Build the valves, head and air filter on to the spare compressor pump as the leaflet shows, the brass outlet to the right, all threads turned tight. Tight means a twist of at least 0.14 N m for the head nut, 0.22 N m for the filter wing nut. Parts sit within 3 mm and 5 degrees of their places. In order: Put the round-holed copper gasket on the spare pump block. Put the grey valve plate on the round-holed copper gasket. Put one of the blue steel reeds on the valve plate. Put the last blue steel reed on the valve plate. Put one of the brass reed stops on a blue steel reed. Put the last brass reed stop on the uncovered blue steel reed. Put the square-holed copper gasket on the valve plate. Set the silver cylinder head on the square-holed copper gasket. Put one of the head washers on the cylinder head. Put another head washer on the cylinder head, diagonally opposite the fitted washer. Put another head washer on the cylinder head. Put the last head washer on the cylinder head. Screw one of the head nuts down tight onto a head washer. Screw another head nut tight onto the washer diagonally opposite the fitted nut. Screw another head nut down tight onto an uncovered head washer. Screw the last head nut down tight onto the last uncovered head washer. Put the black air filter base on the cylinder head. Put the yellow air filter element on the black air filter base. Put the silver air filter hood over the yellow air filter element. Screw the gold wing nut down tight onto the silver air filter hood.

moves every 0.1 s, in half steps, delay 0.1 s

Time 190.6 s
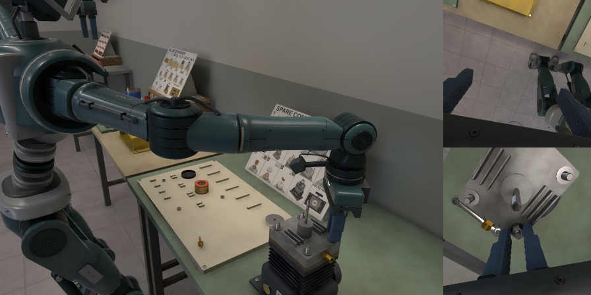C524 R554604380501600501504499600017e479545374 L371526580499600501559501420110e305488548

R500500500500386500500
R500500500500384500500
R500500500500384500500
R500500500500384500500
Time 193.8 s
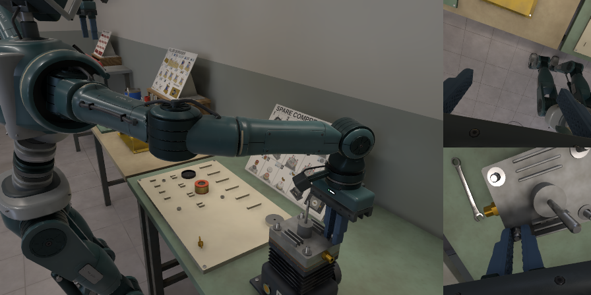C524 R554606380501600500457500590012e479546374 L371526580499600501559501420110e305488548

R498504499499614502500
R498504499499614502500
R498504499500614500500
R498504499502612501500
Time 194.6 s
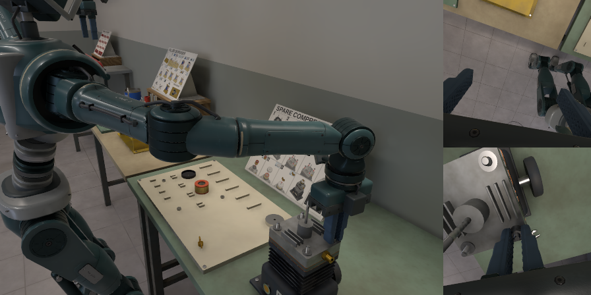C524 R554606380501600501594499535012e479546374 L371526580499600501559501420110e305488548

R500504500500552500500
R500504500500552500500
R500504500500550500500
R500504500500534500500
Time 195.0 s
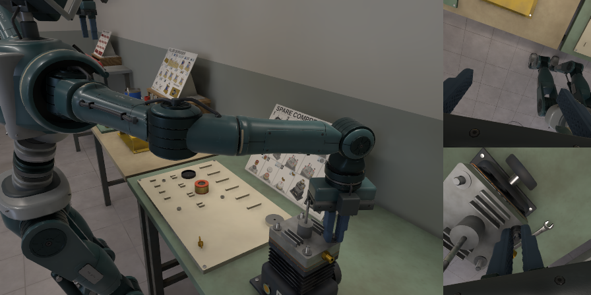C524 R554606380501600500600499498012e479546374 L371526580499600501559501420110e305488548

hold
hold
hold
R500504500500518500500
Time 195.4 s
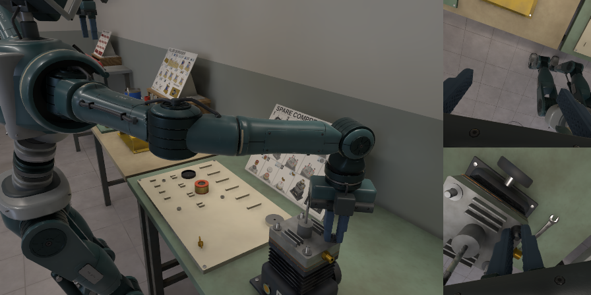C524 R554606380501600500599499483012e479546374 L371526580499600501559501420110e305488548

R500504500500538500500
R500504500500548500500
R500504500500546500500
R500504500500530500500
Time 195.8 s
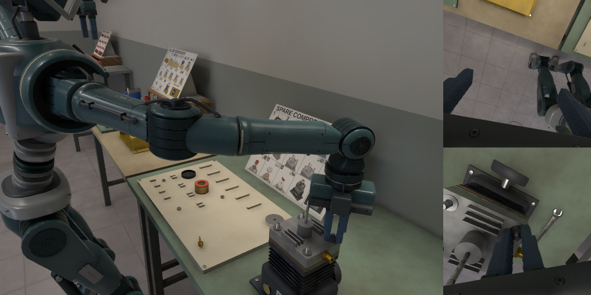C524 R554606380501600500593499463012e479546374 L371526580499600501559501420110e305488548

hold
R500504500500504500500
hold
hold
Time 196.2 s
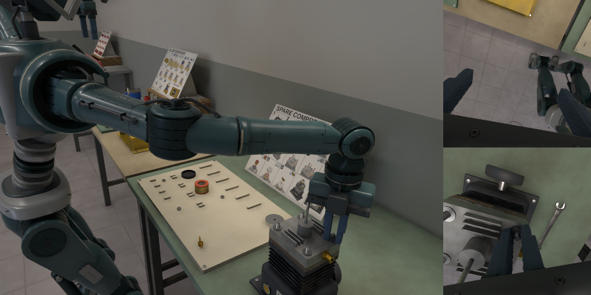C524 R554606380501600500587499451012e479546374 L371526580499600501559501420110e305488548

R500504500500500500510
R500504500500500500505
R499500502
R502478501
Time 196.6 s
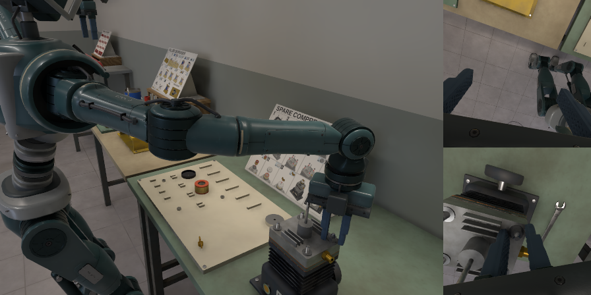C524 R554606380501600500587499451020e479546374 L371526580499600501559501420110e305488548

R500454504500498500497
R492438516500488500500
R483438532500478500500
R477458544500468500500
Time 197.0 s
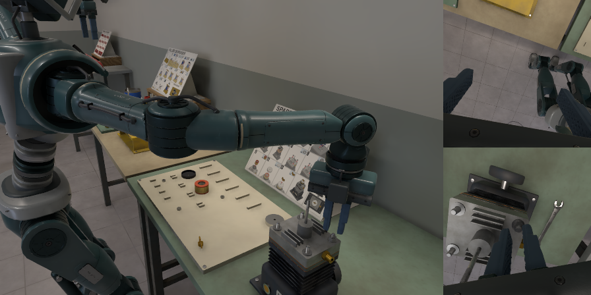C524 R554599381501600500588499453016e478544373 L371526580499600501559501420110e305488548

R473482551501462503500
R471498555501460503500
R471506555500460500500
R471510555500460500500
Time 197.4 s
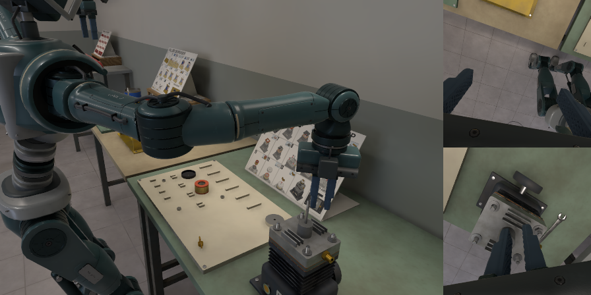C524 R548593391500600500597500477016e475543370 L371526580499600501559501420110e305488548

R472512553502462501500
R472514553502462501500
R473516551500460500500
R473520551500460500500
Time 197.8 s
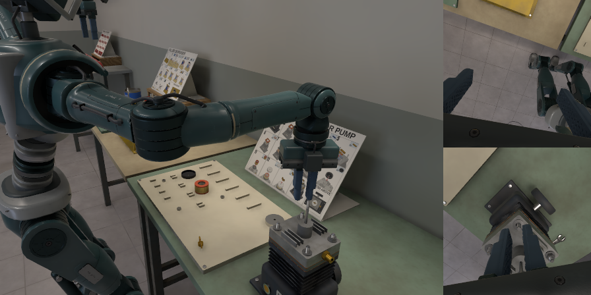C524 R542595402501600501600499505016e474544368 L371526580499600501559501420110e305488548

R473524551499460502500
R476526550501460503500
R476526550502460501500
R474528549500462500500
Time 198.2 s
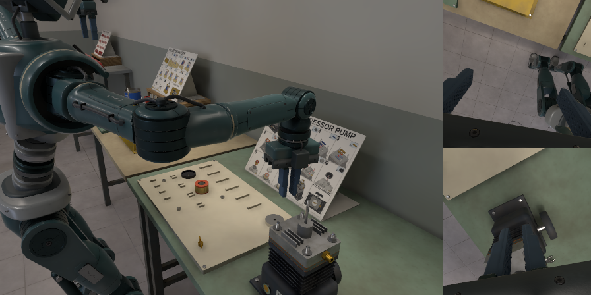C524 R537599411501600500595500530016e475544369 L371526580499600501559501420110e305488548

R474528549500460500500
R474526549500460500500
R474526549502460501500
R474526549502462501500
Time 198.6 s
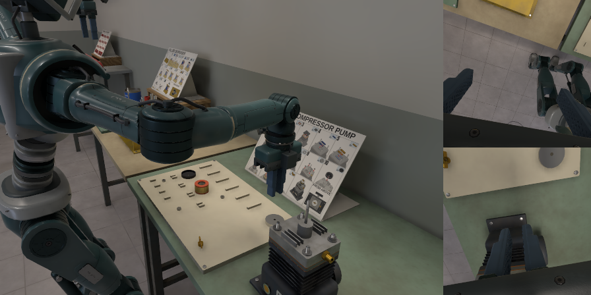C524 R531605423500600500581500559016e476546371 L371526580499600501559501420110e305488548

R474526549500462500500e514502516
R476526550500460500500
R476526550500460500500
R474528549500460500500
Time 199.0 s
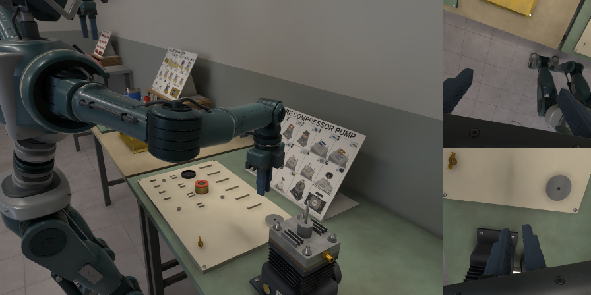C524 R526611433500600500561500579016e479547374 L371526580499600501559501420110e305488548

R474528549500460500500
R474526549500460500500
R474526549502462501500
R474526549502462501500
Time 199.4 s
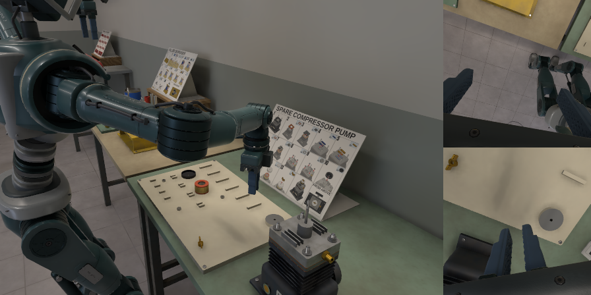C524 R520617444500600500536500593016e482549379 L371526580499600501559501420110e305488548

R476526550500460500500
R476528550500460500500
R474528549500460500500
R474526549500460500500
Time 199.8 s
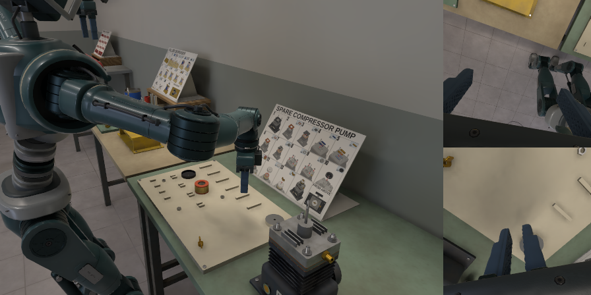C524 R516621453500600500511500599016e485552386 L371526580499600501559501420110e305488548

R474526549500460500500e516506538
R474526549500462500500e515508540
R476526550502462501500
R474526549502460501500
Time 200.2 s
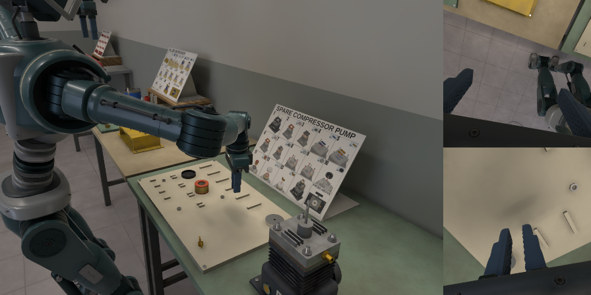C524 R510628465501600500479500598016e489555394 L371526580499600501559501420110e305488548

R474528549500460500500
R476526550500460500500
R476526550500462500500
R475526548500462500500
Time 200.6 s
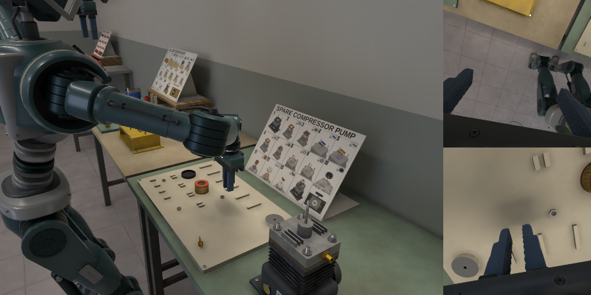C524 R504633475500600500452500588016e491559403 L371526580499600501559501420110e305488548

R475526548500462500500
R478524542502466501500
R484518535502472501500
R490510519500484500500
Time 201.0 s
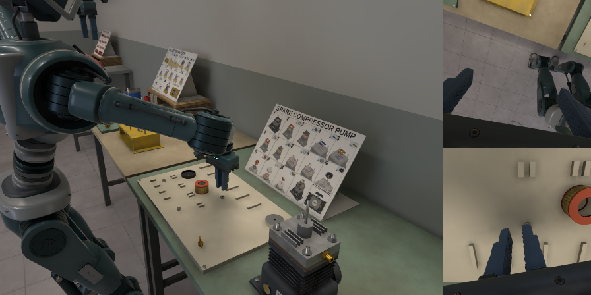C524 R499638484500600500433500574016e492562413 L371526580499600501559501420110e305488548

R496504507
hold
hold
R509518505500496500506
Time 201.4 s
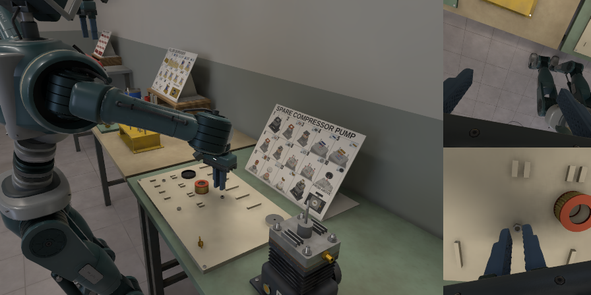C524 R497640487500600500426500567016e491563415 L371526580499600501559501420110e305488548

R515536510500492500500
R513546509500492500500
R508544506
R504534502500498500500
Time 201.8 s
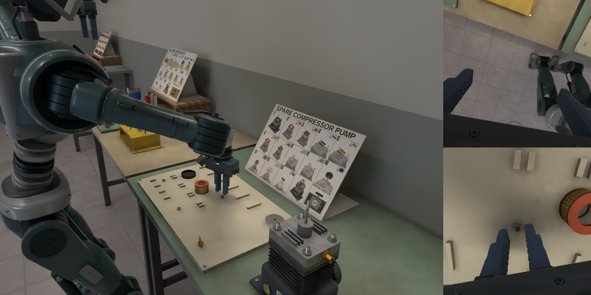C524 R500646489500600500423500564022e491566418 L371526580499600501559501420110e305488548

R502522501
R500510500
R500504500
hold
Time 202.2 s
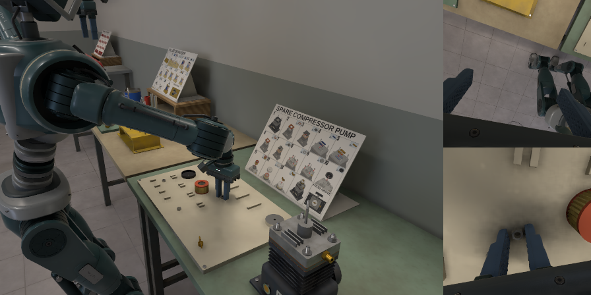C524 R500651489500600500422500563022e490568420 L371526580499600501559501420110e305488548

hold
R500504500500500500479
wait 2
R501504498500500500500
hold
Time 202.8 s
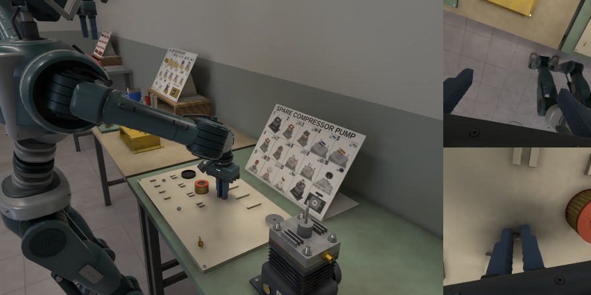C524 R500651490500600500422500563012e490568420 L371526580499600501559501420110e305488548

hold
R502492496
R502470496500498500500
R505452482500490500500
R510448460500476500500
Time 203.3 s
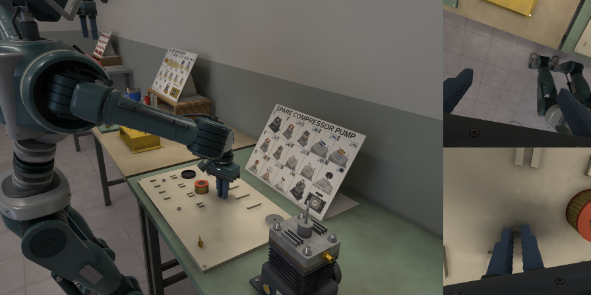C524 R500649489500600500422500563012e490567418 L371526580499600501559501420110e305488548

R516456440500466500500
R519462433502462501500e500464436
R518466432501462503500
R518466432499462502500
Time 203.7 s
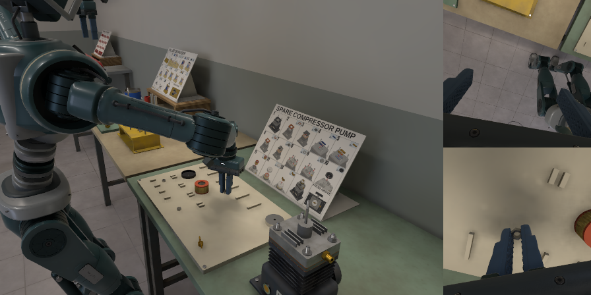C524 R503639478501600501410500545012e491560407 L371526580499600501559501420110e305488548

R516468431500462500500
R518466432500462500500
R519466431500460500500
R519466433499460502500
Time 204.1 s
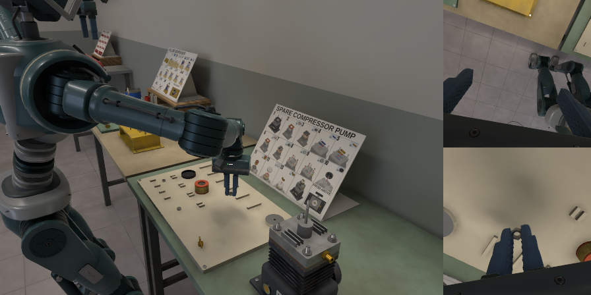C524 R507632464500600501402500518012e489555394 L371526580499600501559501420110e305488548

R518466432499462502500
R518468432500462500500
R518466432500460500500
R520466432500460500500
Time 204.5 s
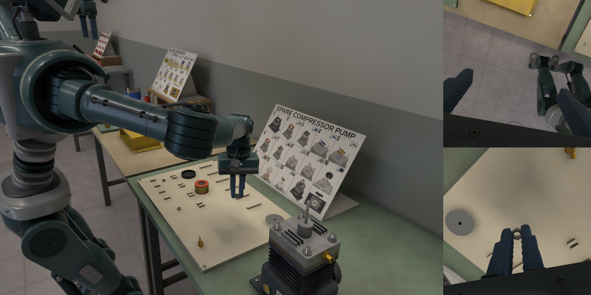C524 R511625450500600500400500490012e483550382 L371526580499600501559501420110e305488548

R519466433500462500500
R518468432500462500500
R518466432500460500500
R518466432500460500500
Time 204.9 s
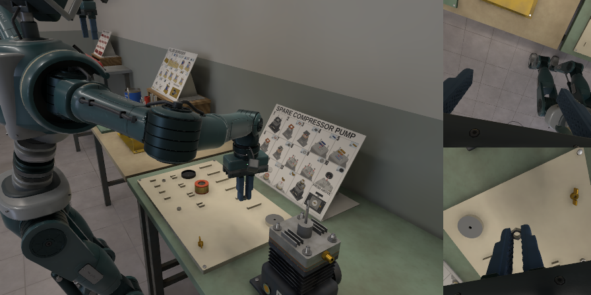C524 R515618436501600501407501463012e477547372 L371526580499600501559501420110e305488548

R518468432500460500500
R519468433500462500500
R520466432500462500500
R520466432500460500500
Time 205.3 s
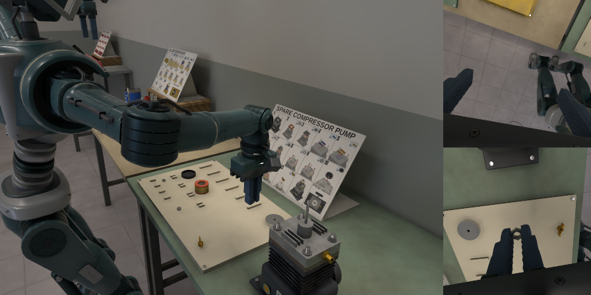C524 R519611421501600501421501438012e470544364 L371526580499600501559501420110e305488548

R518466432500460500500
R518468432500460500500
R520466432500460500500
R519468431499462502500
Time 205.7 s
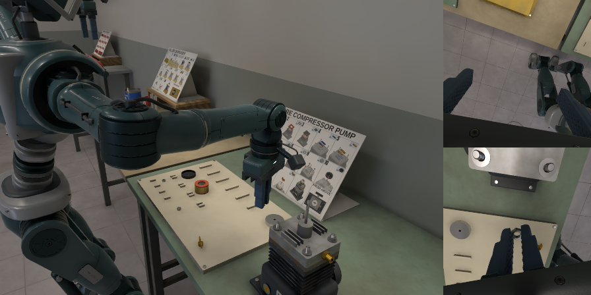C524 R523604407501600501442501419012e464542359 L371526580499600501559501420110e305488548

R518470432498462499500
R518480432498462499500
R515496447500468500500
R509520471500482500500
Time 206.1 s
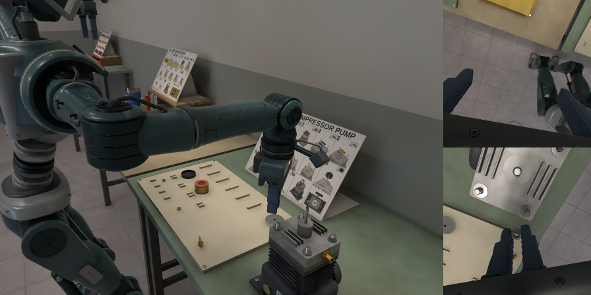C524 R527598393501600501466501406012e460541356 L371526580499600501559501420110e305488548

R503528490
hold
hold
R500500500
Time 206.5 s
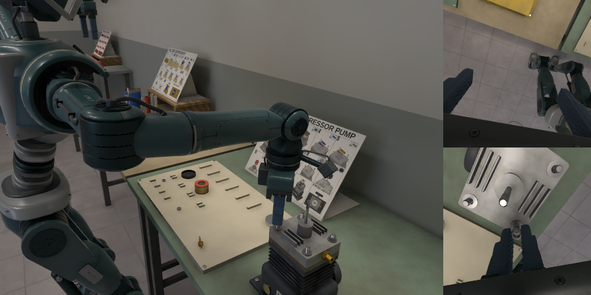C524 R528601389501600500474501403012e460541356 L371526580499600501559501420110e305488548

hold
R500500500500492500500
R500500500500480500500
R500500500500472500500
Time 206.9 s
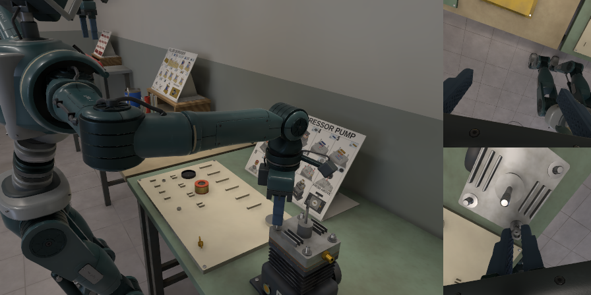C524 R528601389501600500478501403012e460541356 L371526580499600501559501420110e305488548

R500500500500466500500
R502500501500464500500
R502500501500462500500
R501502498500464500500
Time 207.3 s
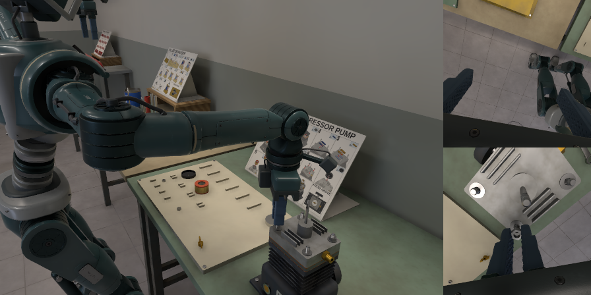C524 R528601389501600500502500400012e460541356 L371526580499600501559501420110e305488548

R501502498500468500500
R501504498500478500500
R500508500500488500500
R500514500
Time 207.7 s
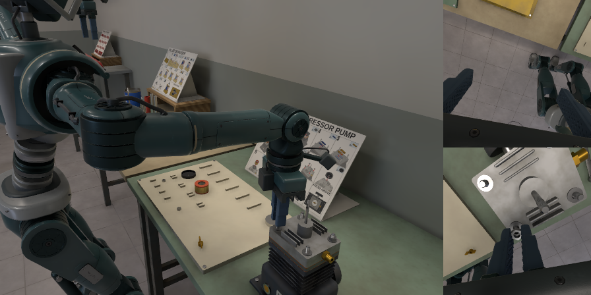C524 R529602389501600500521500402012e460541356 L371526580499600501559501420110e305488548

R500516500
R500514500
hold
hold
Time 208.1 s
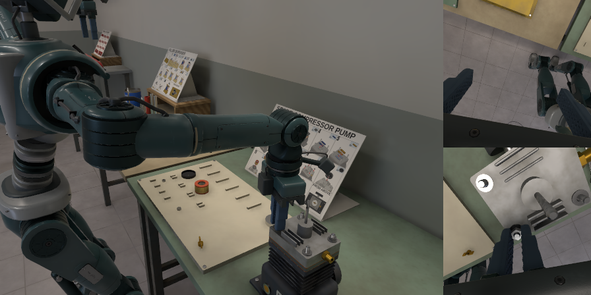C524 R528605389501600500523500403012e460541356 L371526580500600501559501420110e305488548

hold
R500504500500546500500
R500504500500592500500
R501504498500614500500
R501504498500616500500
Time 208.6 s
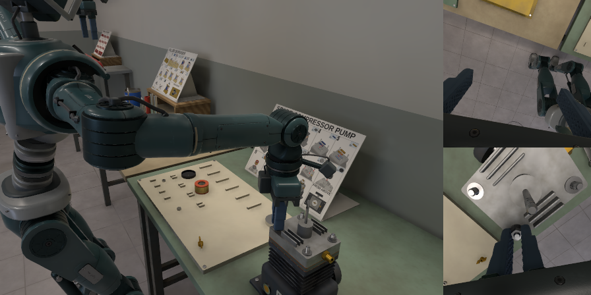C524 R528605389501600500492501400012e460541356 L371526580499600501559501420110e305488548

R501504498500616500500
R501504498500616500500
R501504498500616500500
R501502498500618500500
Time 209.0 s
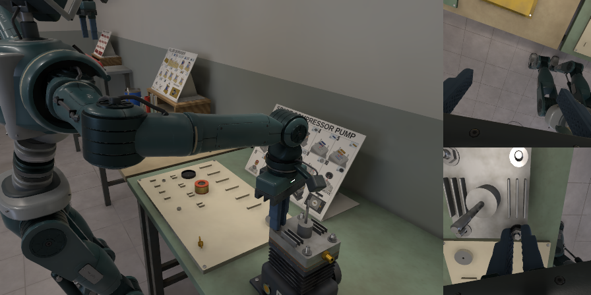C524 R528605389501600501429501430012e460541356 L371526581500600501559501420110e305488548

R499502497500616500500
R499502497500616500500
R499502497499616502500e501504498
R499502497499616502500
